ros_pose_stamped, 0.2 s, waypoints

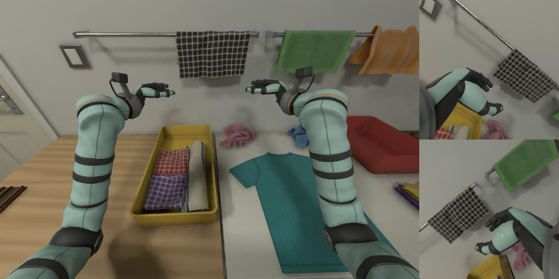R 661 -128 351, 49 87 -9, 87 -49 0, 39, tips 12 14 105, 18 65 105, 3 65 105. L 663 126 340, 51 -85 -9, -86 -51 0, 40, tips 13 -13 104, 18 -66 105, 3 -66 105. Base. Head 0 24. Camera 205 0 498, 80 0 -60, 0 -100 0
right_pose: {position: {x: 0.6612, y: -0.1278, z: 0.3509}, orientation: {x: -0.637, y: -0.371, z: -0.582, w: 0.341}}
right_gripper: {position: 0.0391}
right_thumb: {thumb_x: 0.0122, thumb_y: 0.0136, thumb_z: 0.1047}
right_index: {index_x: 0.0177, index_y: 0.0653, index_z: 0.1055}
right_middle: {middle_x: 0.0032, middle_y: 0.0653, middle_z: 0.1052}
left_pose: {position: {x: 0.6632, y: 0.1257, z: 0.3403}, orientation: {x: 0.643, y: -0.363, z: 0.586, w: 0.334}}
left_gripper: {position: 0.0399}
left_thumb: {thumb_x: 0.0125, thumb_y: -0.0132, thumb_z: 0.1045}
left_index: {index_x: 0.0180, index_y: -0.0658, index_z: 0.1052}
left_middle: {middle_x: 0.0034, middle_y: -0.0657, middle_z: 0.1052}
base: {forward: 0.0000, left: 0.0000, turn_left: 0.000}
head: {pan: -0.001, tilt: 0.420}

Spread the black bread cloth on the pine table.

right_pose: {position: {x: 0.6687, y: -0.1285, z: 0.3487}, orientation: {x: -0.638, y: -0.369, z: -0.584, w: 0.342}}
right_gripper: {position: 0.0395}
right_thumb: {thumb_x: 0.0124, thumb_y: 0.0141, thumb_z: 0.1047}
right_index: {index_x: 0.0176, index_y: 0.0652, index_z: 0.1055}
right_middle: {middle_x: 0.0033, middle_y: 0.0656, middle_z: 0.1051}
left_pose: {position: {x: 0.6702, y: 0.1261, z: 0.3380}, orientation: {x: 0.643, y: -0.363, z: 0.586, w: 0.334}}
left_gripper: {position: 0.0398}
left_thumb: {thumb_x: 0.0125, thumb_y: -0.0130, thumb_z: 0.1045}
left_index: {index_x: 0.0180, index_y: -0.0650, index_z: 0.1052}
left_middle: {middle_x: 0.0033, middle_y: -0.0661, middle_z: 0.1052}
base: {forward: -0.0001, left: 0.0001, turn_left: 0.000}
